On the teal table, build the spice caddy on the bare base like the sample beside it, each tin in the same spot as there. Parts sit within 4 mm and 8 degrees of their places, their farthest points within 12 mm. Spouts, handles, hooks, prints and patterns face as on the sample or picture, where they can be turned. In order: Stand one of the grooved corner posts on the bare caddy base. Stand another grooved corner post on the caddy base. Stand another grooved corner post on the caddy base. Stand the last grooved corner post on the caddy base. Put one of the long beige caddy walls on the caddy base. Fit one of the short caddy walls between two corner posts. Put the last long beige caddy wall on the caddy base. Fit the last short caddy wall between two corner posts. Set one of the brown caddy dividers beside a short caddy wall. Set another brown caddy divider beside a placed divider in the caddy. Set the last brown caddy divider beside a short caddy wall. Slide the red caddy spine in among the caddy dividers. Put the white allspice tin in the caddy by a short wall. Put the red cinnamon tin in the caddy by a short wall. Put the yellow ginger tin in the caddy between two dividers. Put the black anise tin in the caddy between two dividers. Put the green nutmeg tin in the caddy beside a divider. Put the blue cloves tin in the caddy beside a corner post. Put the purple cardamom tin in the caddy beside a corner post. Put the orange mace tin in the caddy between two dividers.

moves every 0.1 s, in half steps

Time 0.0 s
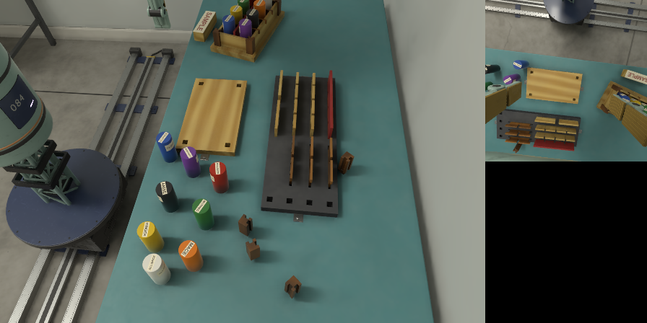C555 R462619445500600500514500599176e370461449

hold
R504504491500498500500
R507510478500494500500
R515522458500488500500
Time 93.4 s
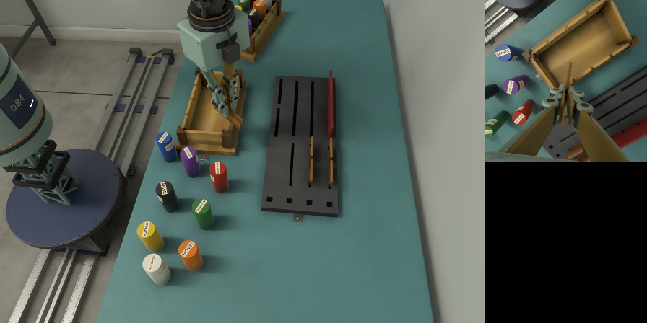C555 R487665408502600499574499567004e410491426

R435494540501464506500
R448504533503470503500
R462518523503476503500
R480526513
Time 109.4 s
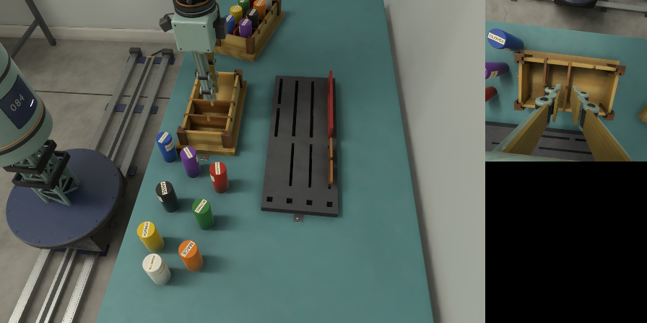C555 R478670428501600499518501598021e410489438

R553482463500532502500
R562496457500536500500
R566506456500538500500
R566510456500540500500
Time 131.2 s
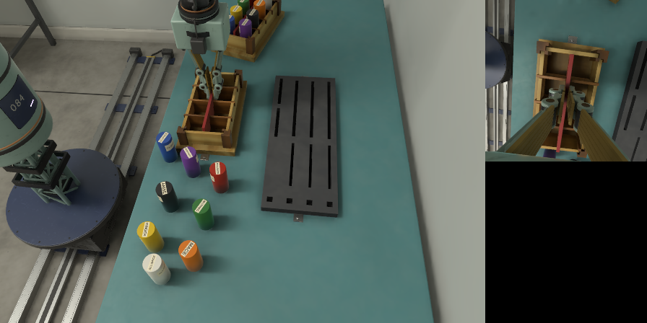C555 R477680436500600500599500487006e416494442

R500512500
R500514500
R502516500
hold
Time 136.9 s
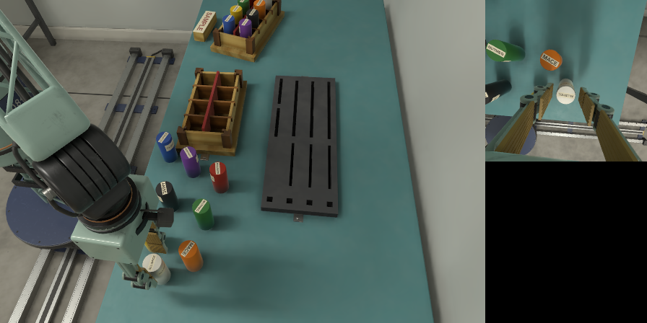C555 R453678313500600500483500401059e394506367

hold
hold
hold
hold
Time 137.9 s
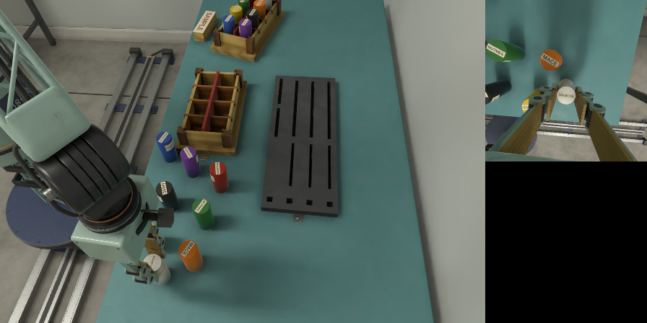C555 R453678313500600500483500401038e394506367

R500488500
R500474500
R500460500
R500454500
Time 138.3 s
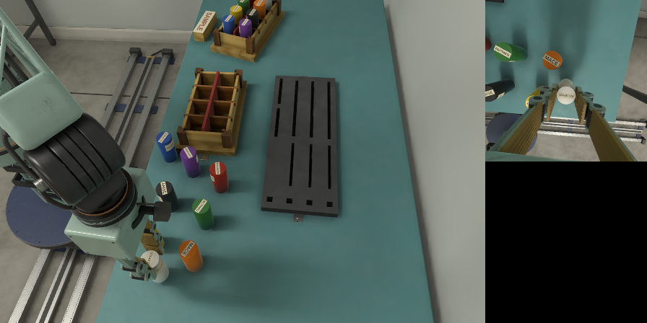C555 R453672313500600500483500401038e392503368

R500462500500500500500
R500474502
R500490502
hold
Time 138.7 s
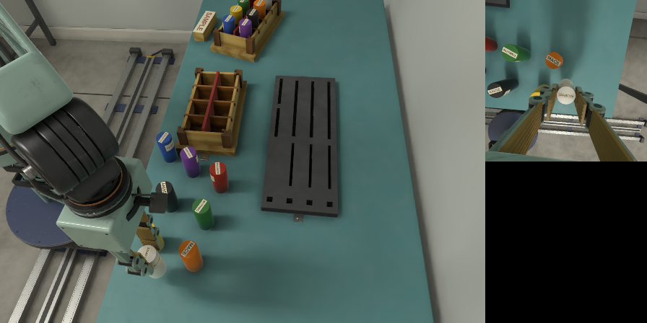C555 R453667313500600500483500401038e390500370

hold
hold
hold
R500484502500498500500
R502468508500494500500
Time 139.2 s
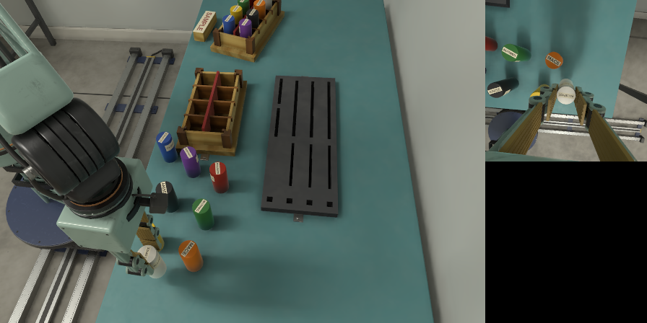C555 R453666313500600500484500401038e390499371

R506450525500484500500
R511444540500474500500
R512446553500466502500
R515460556500464502500
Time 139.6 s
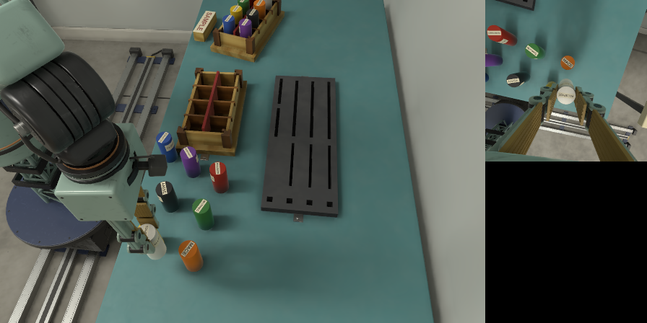C555 R455655321501600499501499400038e387491379

R515474556502462501500
R515480556502462501500
R515484556502462500500
R516488558502462500500
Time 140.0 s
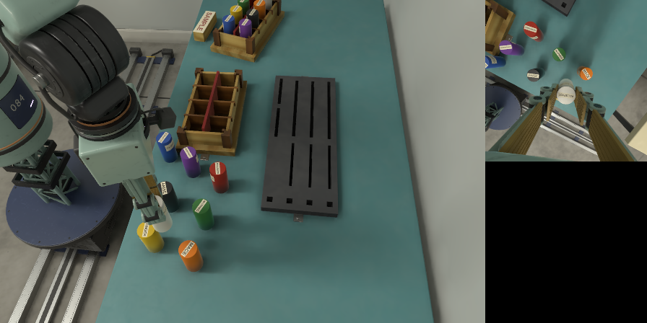C555 R458650333500600499530499404038e387487387

R514490558502462500500
R516492558502462501500
R516496558502462501500
R515498556502460501500
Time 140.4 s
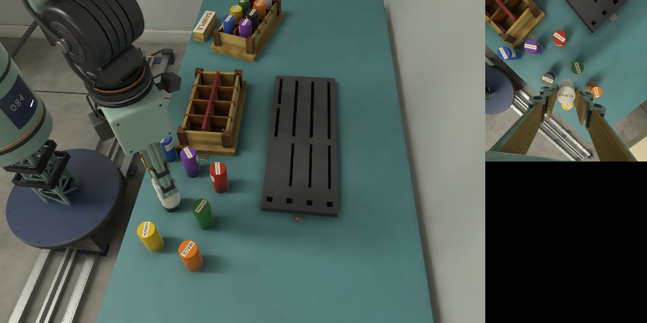C555 R461649346500600499556499417038e388484394

R513498557502460500500
R514498558502462500500
R514500558502462500500
R516502558502462500500
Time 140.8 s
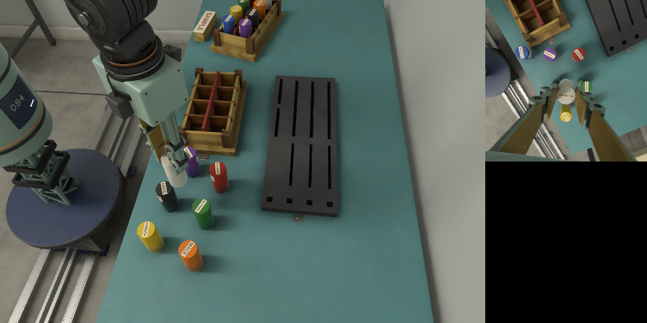C555 R464648358500600499578499437038e390482401

R516502558502462501500
R516500558502462500500
R515500556502462500500
R513502557502462500500
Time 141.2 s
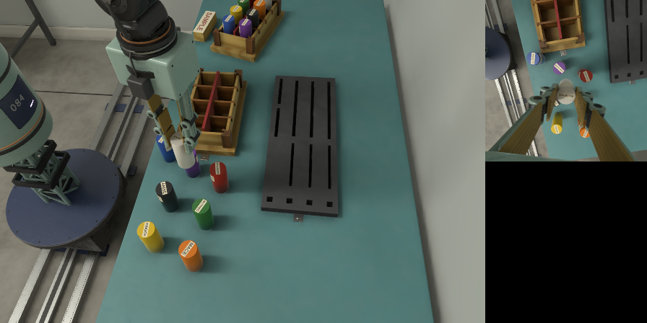C555 R467649371500600499592499462038e392481408

R514502558502462500500
R516502558502462500500
R516500558502462500500
R516500558502462501500
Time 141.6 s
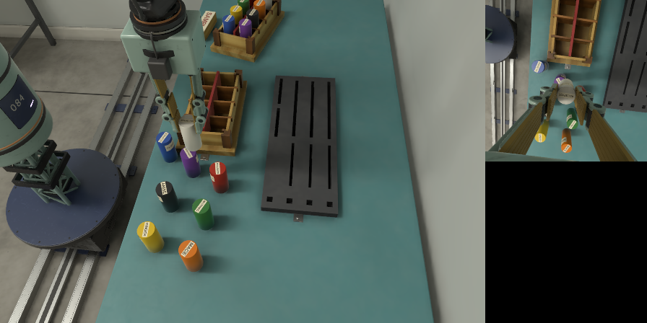C555 R470649383500600499599499490038e393480415

R515500556502462501500
R516502558502462500500
R516502558502462500500
R516502558502462500500
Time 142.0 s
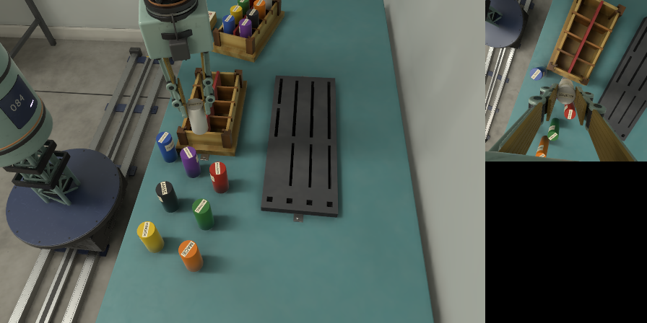C555 R473649396500600499598500519038e395480421

R513502557502462500500
R513502557502460500500
R514500558502460500500
R516502558502462500500
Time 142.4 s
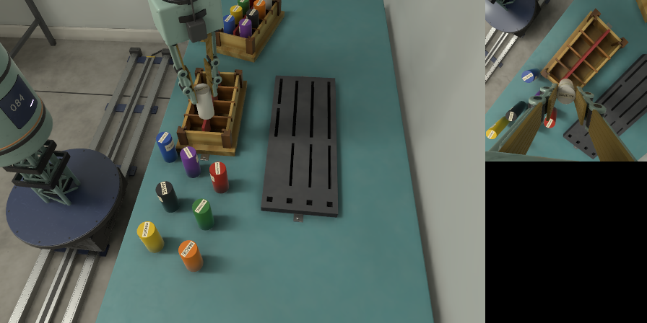C555 R476650408500600499588500547038e397480428

R514502558502462500500
R514502558502462500500
R516502558502462500500
R515500556502462500500
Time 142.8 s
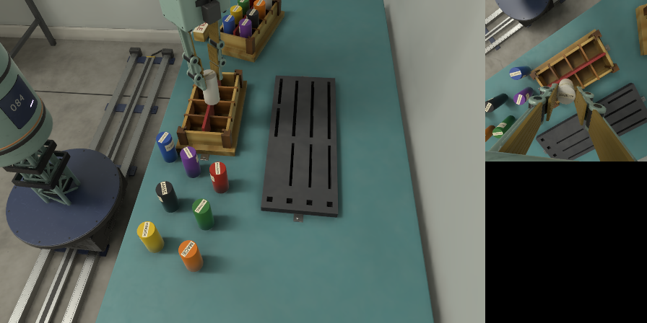C555 R479650420500600499572500570038e399480435

R515500556502462500500
R514500558502462500500
R516502558502462500500
R516502558502462500500
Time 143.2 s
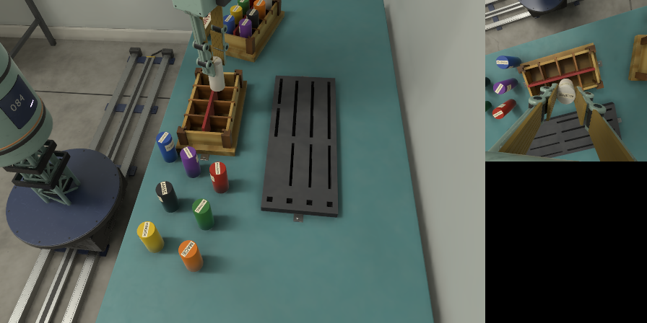C555 R482651433500600499549500587038e401481442

R516502558502462500500
R516504558502462500500
R514510552502464500500
R511518547502468500500
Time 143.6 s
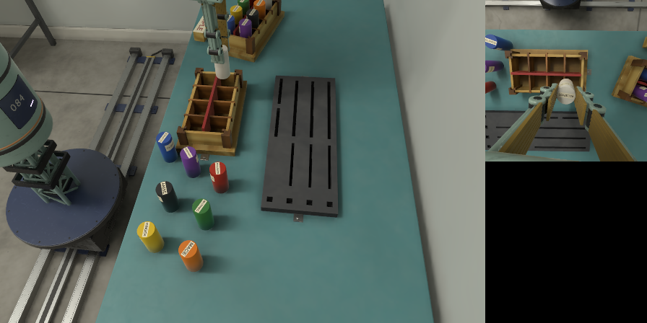C555 R485652445500600499522501598038e403482448

R507522531502480500500
R503522514502492500500
R500514502
hold
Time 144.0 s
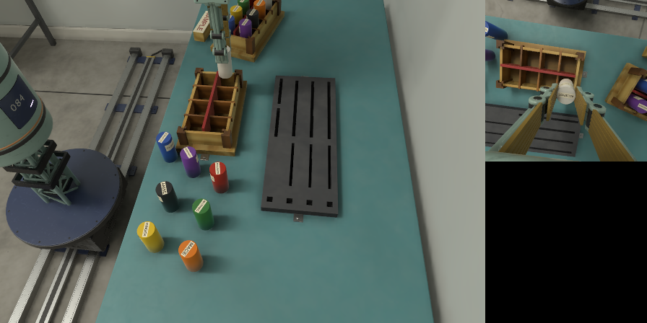C555 R486656449500600500513500599038e406485450

hold
hold
R500510500
R500524500
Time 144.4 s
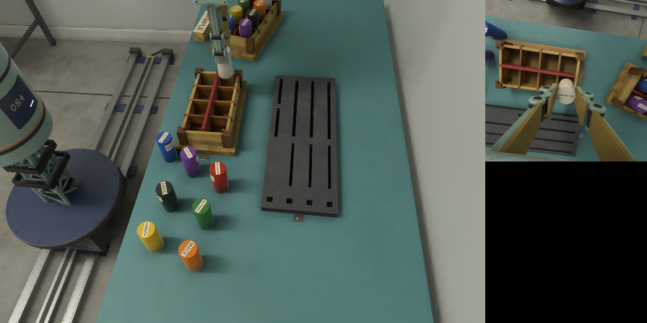C555 R486656449500600500513500599038e407485450

R502542500
R502554500
R500556500
R498552500
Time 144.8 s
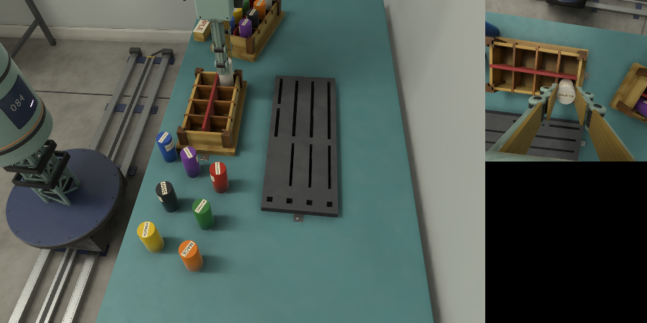C555 R486667449499600500513500599038e413491450

R500536500
R500524500
R500512500
R500504500500500498513
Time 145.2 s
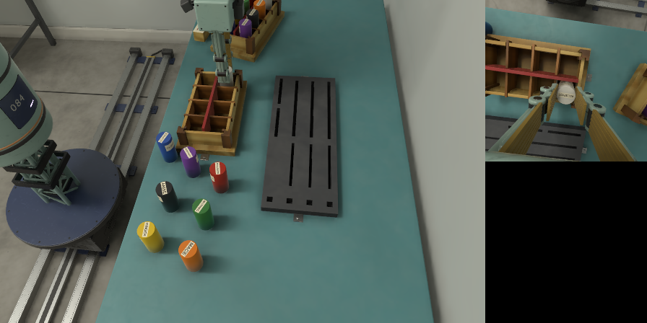C555 R486673449500600500513500599038e416494450

hold
hold
hold
R500500500
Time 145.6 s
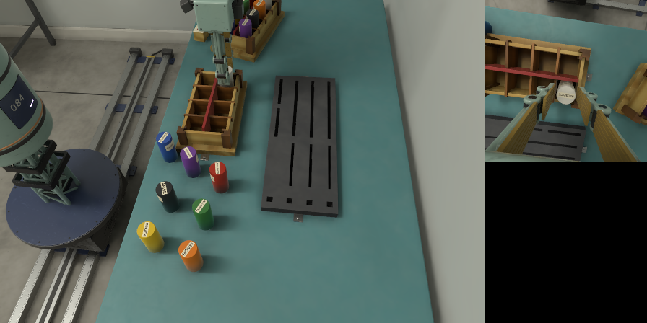C555 R486673449500600500513500599051e416494450

hold
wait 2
R500484500
R500468500
R500448498
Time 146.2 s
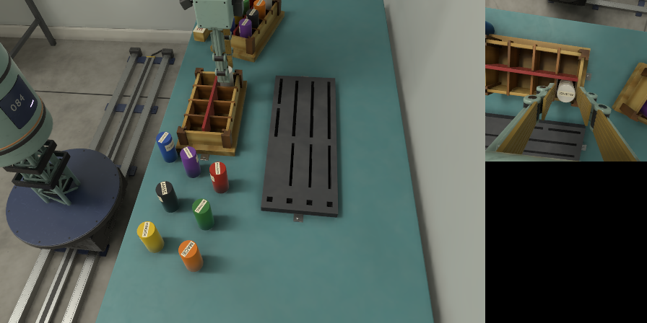C555 R486670449501600500513500599051e414492450

R500442492500498502500
R498448466500496502500
R497468435500494502508
R497492406500492500500
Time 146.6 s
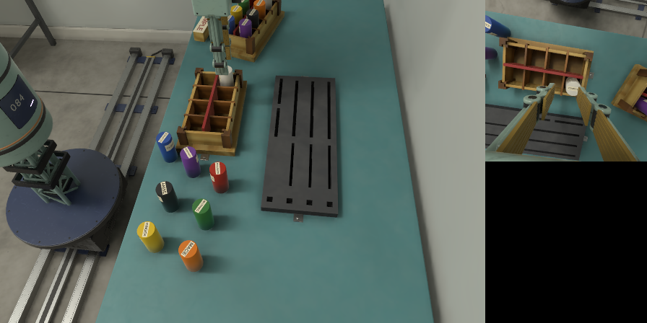C555 R486660442500600500510500599051e408486446

R496504392500492500500
R494512386500492500500
R494516386498492500500
R494516386498490500500
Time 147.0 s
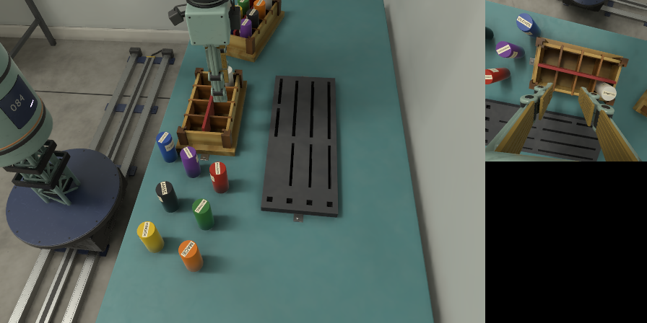C555 R485661418500600502504498600059e408488431

R494516386496490501500
R494518386496490501500
R495516388496492499500
R496516386496492499500
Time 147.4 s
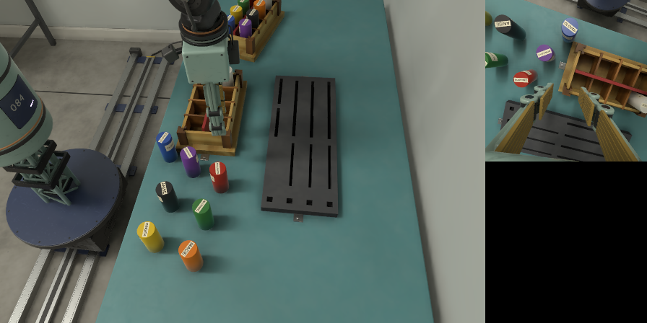C555 R484665394500600502497498600059e409492417

R495516390498492499500
R496514402498492499500
R496512419496494499500
R498510445496496499500
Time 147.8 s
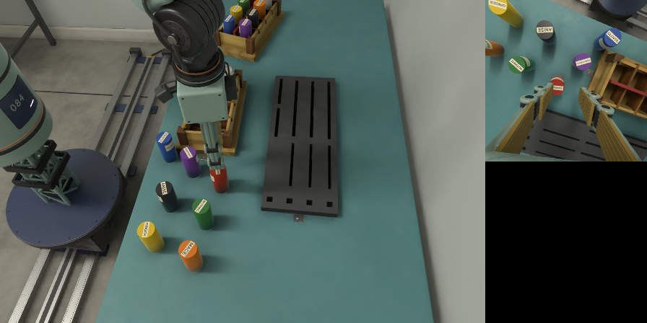C555 R483668373500600502491498600059e409497404

R499506467496496501500
R501500485
hold
hold
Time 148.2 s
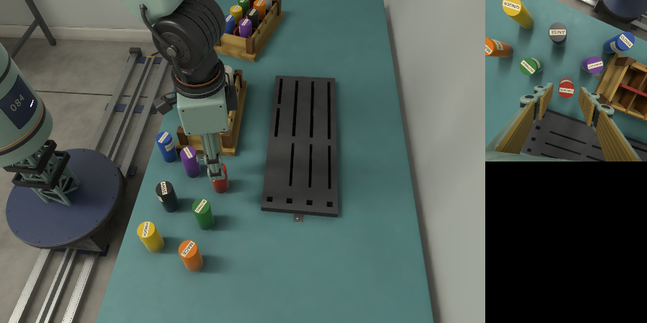C555 R483668369500600501489499599059e410498402

hold
R500510500
R500522500
R500536500
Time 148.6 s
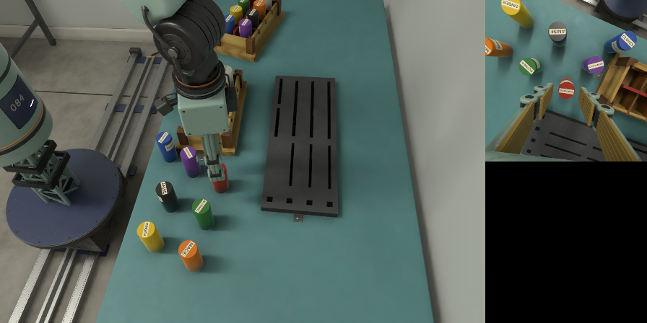C555 R483670369500600501489499599059e411499402

R500542502
R500536500
R500522500
R498508500
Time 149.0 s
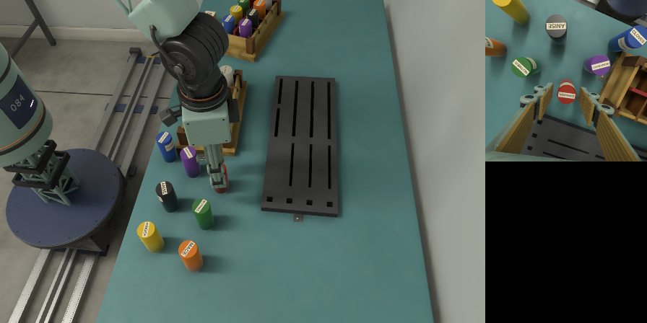C555 R483678369499600501489499599059e414503400

hold
hold
R500500500500500500476
hold
hold
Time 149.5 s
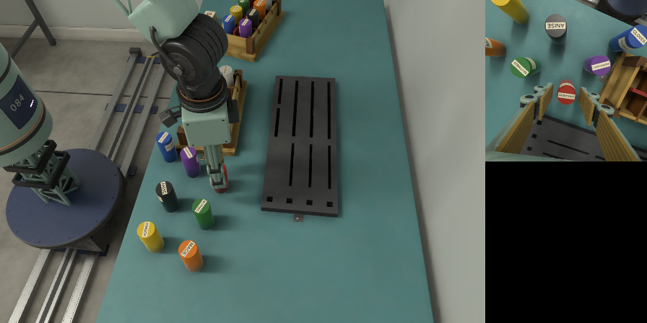C555 R483678369500600501489499599059e414504400

hold
hold
hold
hold
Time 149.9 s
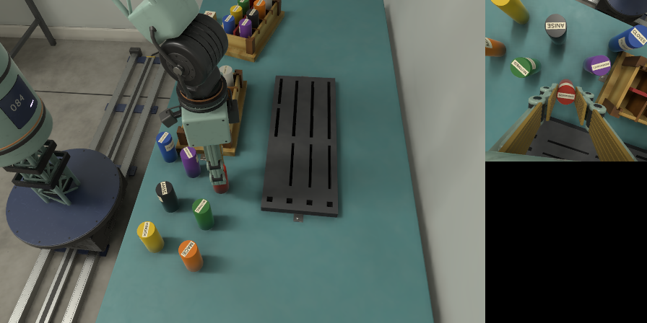C555 R483678369500600501489499599038e414504400

R500500500500500500494
hold
hold
R500486500
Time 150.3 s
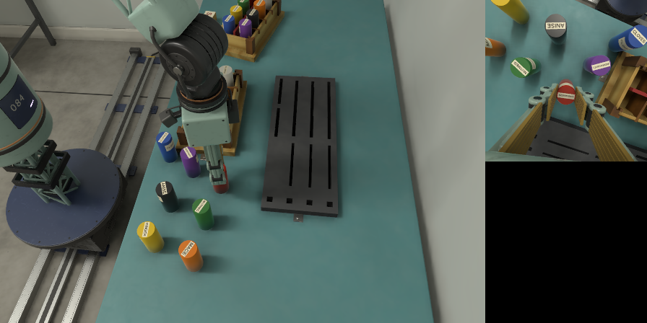C555 R483678369500600501489499599038e414504400

R500470500
R499444502
R500430508500502500500
R496426534500504500500
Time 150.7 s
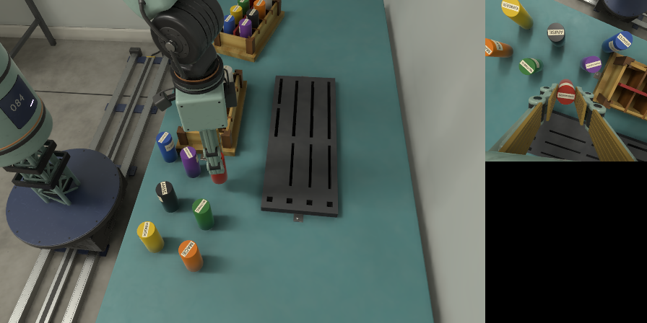C555 R483665370501600500490500600038e409497403

R493436559500504500500
R488452583500506502500
R487464595500508502500
R487478602500508502500
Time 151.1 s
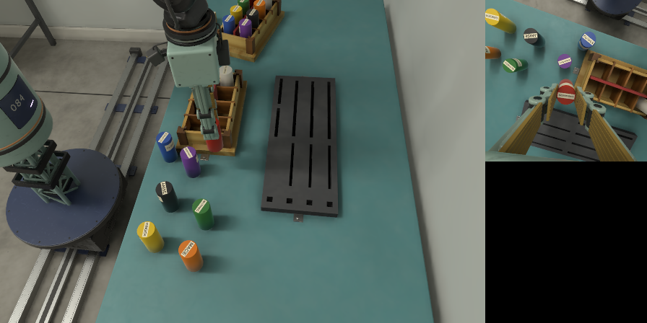C555 R480656388501600499495501600038e403487415

R485482604503508503500
R486488606505508503500
R488492606504508501500
R486494606504508501500
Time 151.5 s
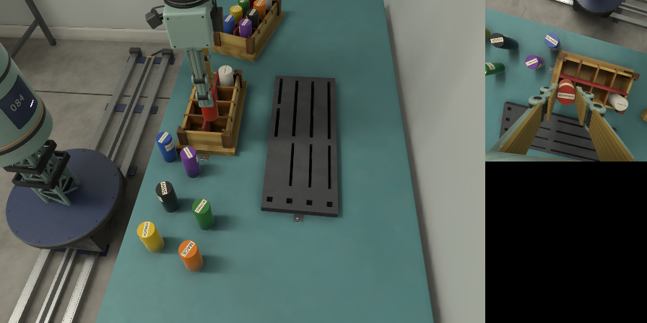C555 R477653411501600499502501600038e400482428

R486494606502508501500
R486494606502508501500
R486494606504508501500
R487496604504508501500
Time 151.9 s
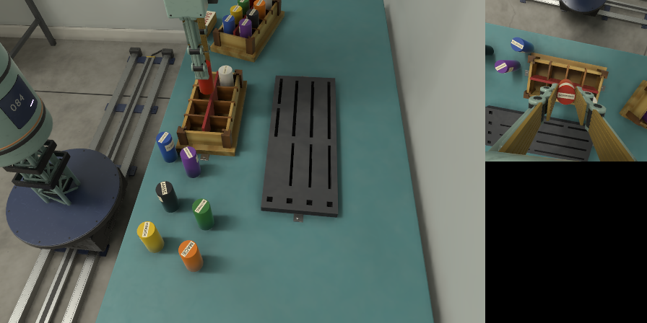C555 R474652433501600499508501600038e397478441

R486498600504508501500
R489504587504506501500
R493512567504506501500
R495522540
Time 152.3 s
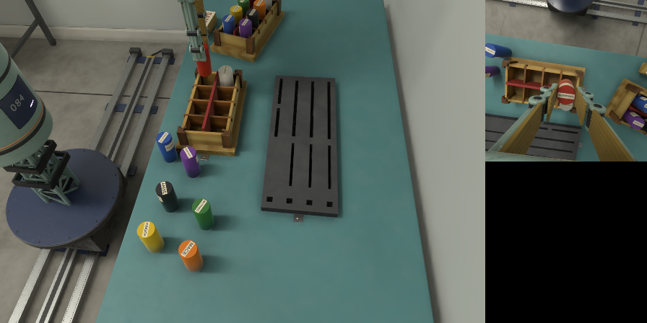C555 R472654450500600499513501599038e397477451

R497520515
R500512502
hold
hold
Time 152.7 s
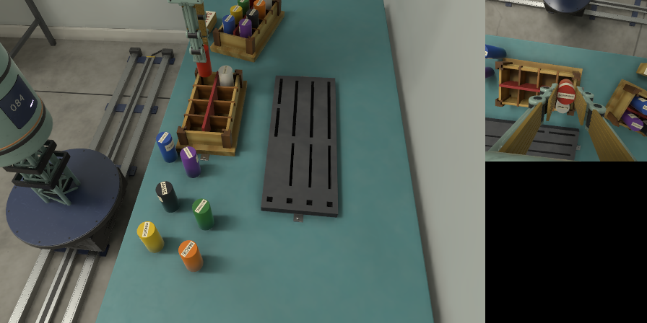C555 R471656451500600501513499599038e398478451

hold
R500512500
R500526500
R502544500
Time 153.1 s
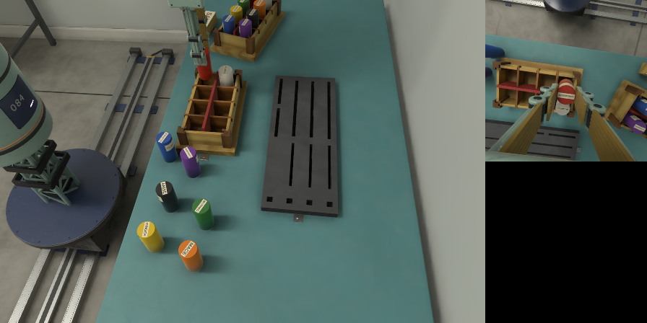C555 R472660451500600500513500599038e400480451

R500552500
R500556500500500498500
R500552500
R500538500
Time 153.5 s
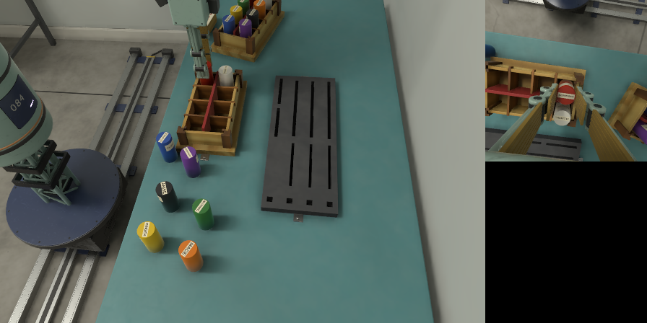C555 R472671451500600500513500599038e408486451

R500524500
R498510500
R500504500500500500513
hold
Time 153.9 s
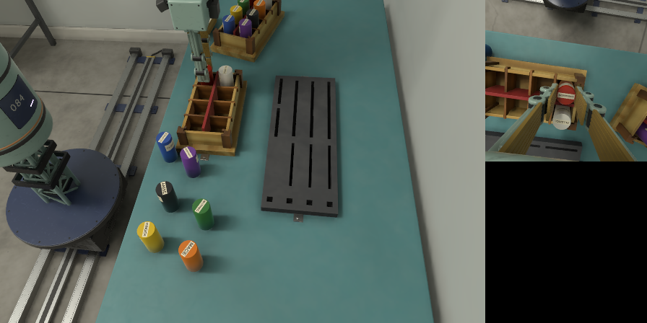C555 R472673451500600500513500599043e410488451

hold
hold
hold
hold
R498486500
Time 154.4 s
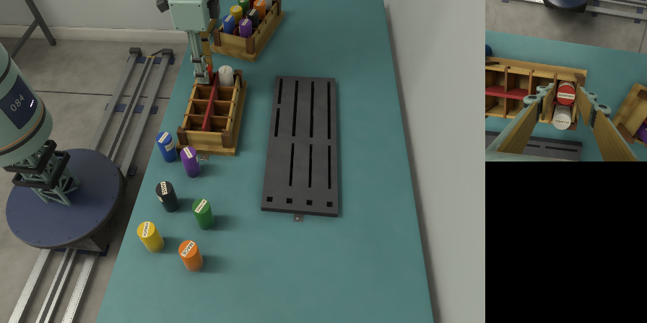C555 R472673451500600500513500599051e410488451

R500470498
R500448498
R499440494
R494448473
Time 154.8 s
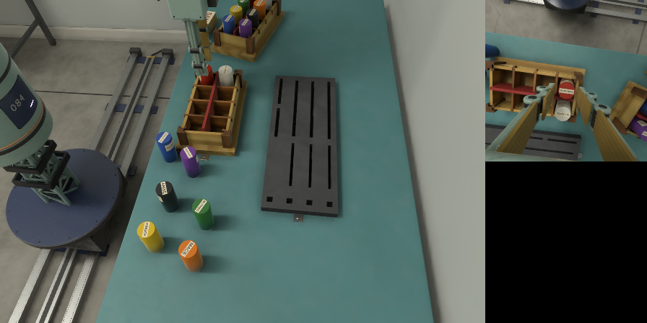C555 R471664451500600500513500599051e404482451

R489462443500498500508
R483482416
R477496401
R478508394499498502500
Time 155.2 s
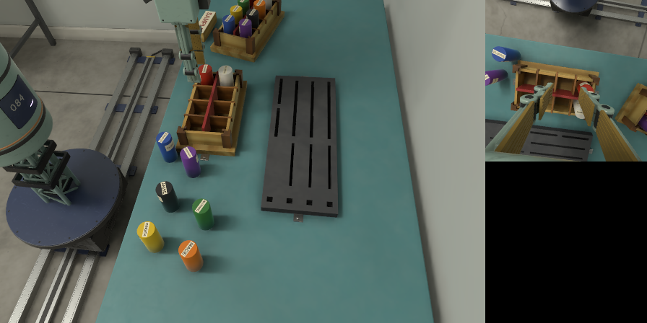C555 R468659435501600501512499599059e398479441

R477510392
R477510392498498500500
R477510392
R478512394496498501500
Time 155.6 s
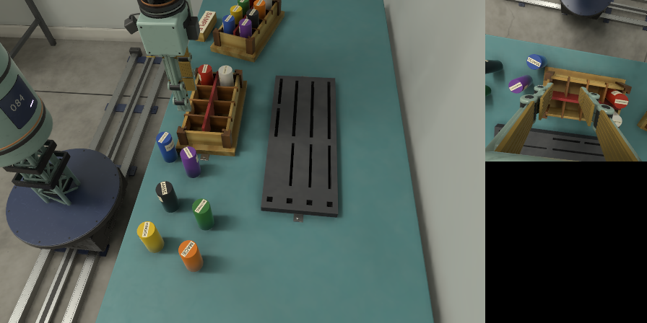C555 R463661412500600502510498599059e397480427

R478510394496496501500
R479510392
R477510392496498501500
R477512392
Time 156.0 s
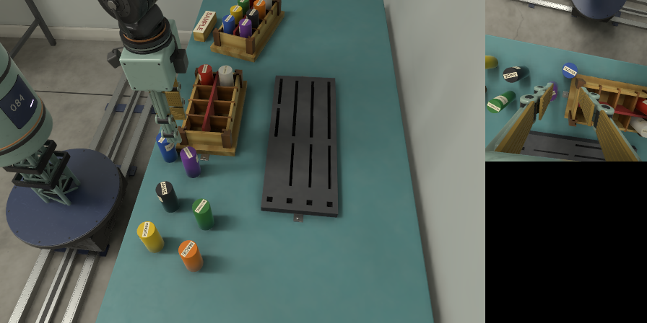C555 R459663389500600502508498600059e395482413

R477512392496498501500
R477510392
R478510394496498501500
R477510392
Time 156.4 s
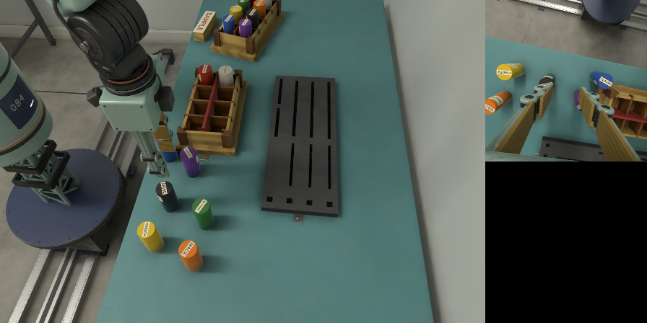C555 R454665366500600502507498600059e393485399

R477512392494498499500
R478512394496496499500
R479510400
R482510412496498501500
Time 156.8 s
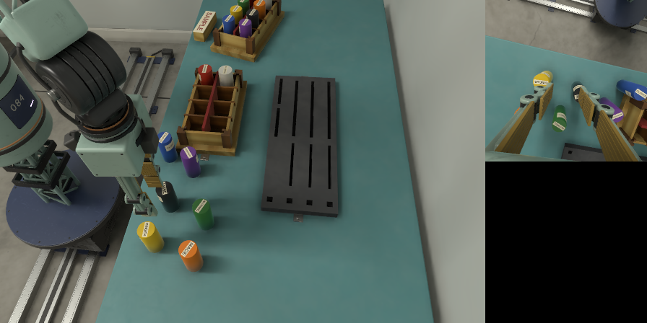C555 R449667344501600502504498600059e390490385

R486506429
R490504449
R492504465
R498502484
